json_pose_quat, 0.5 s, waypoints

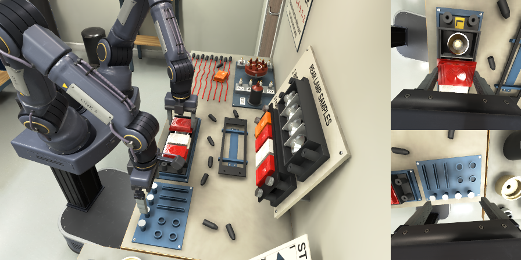R 431 -283 133, 0 0 -100, 16 -99 0, 110. L 396 61 92, 0 0 -100, 99 16 0, 73. Base. Camera 681 -679 773, -22 71 -67, 95 31 2
{"right": {"position": [0.431, -0.283, 0.133], "rotation": [0.002, -0.997, -0.081, -0.002], "gripper": 0.110}, "left": {"position": [0.396, 0.061, 0.092], "rotation": [0.001, 0.647, 0.762, 0.001], "gripper": 0.073}, "base": [0.000, 0.000, 0.000]}

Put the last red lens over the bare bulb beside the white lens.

{"left": {"position": [0.396, 0.059, 0.081], "rotation": [-0.063, 0.646, 0.761, 0.005], "gripper": 0.064}}
